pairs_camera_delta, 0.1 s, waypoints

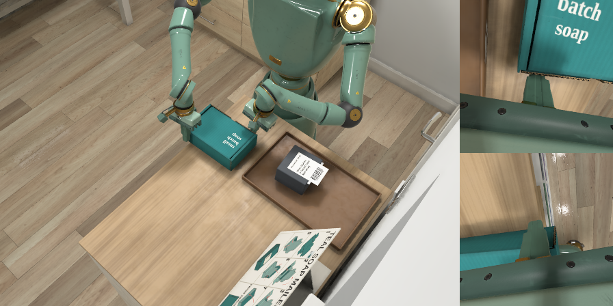R -154 -56 1486, -1 71 70, -78 -44 44, 0. L 83 -77 1501, -20 53 82, -75 -62 23, 0. Base. Camera 2061, 2 -55 -84

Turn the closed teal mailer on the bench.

R: position x=-4 y=-7 z=+5 rotation rx=+0.1 ry=-0.4 rz=-1.3 | L: position x=-3 y=+15 z=-9 rotation rx=+0.3 ry=-3.1 rz=+0.0 | base forward=+0 left=+1 turn_left=+0.0
